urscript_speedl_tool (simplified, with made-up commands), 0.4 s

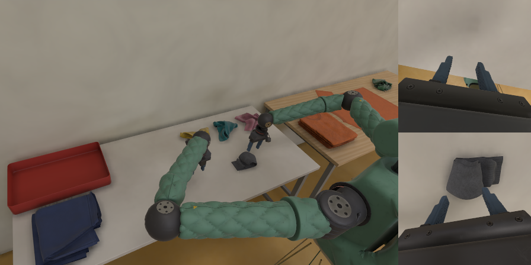R 430 1088 1171, -13 99 -8, -83 -15 -54, 70. L 80 1016 902, 0 100 0, 87 0 49, 50. Base. Camera 1990, 6 65 76, 100 -9 0

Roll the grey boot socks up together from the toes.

right: speedl(in_tool([0.001, -0.010, 0.006, -0.09, -0.01, 0.00]), a=5)
right: rq_move(94)
left: speedl(in_tool([0.000, 0.000, 0.000, 0.00, 0.00, 0.00]), a=5)
left: rq_move(140)
set_base([0.000, 0.000, 0.000])
